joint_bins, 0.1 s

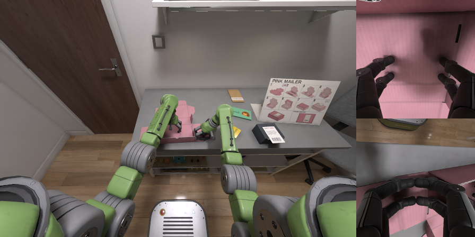R joints 5 -12 75 37 71 -130 -46, 510 -139 14, -3 39 -92, -5 92 39, 0, tips 18 -7 131, 18 5 130, -18 7 130, -18 -7 130. L joints -17 11 70 14 39 -117 -33, 571 43 17, 1 -1 -100, -1 100 -1, 82, tips 18 51 147, 18 -47 146, -18 -51 146, -18 54 146. Torso joints 643. Base. Head 0 50. Camera 106 -2 686, 64 0 -77, 0 -100 0

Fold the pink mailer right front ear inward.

125 126 129 130 127 131 129 1 128 128 128 128 128 128 128 128 128 128 128 128 128 128 128 128 128 128 128 149 128 128 128 128 128 128 128 128 128 128 128 128 128 128 128 128 128 128
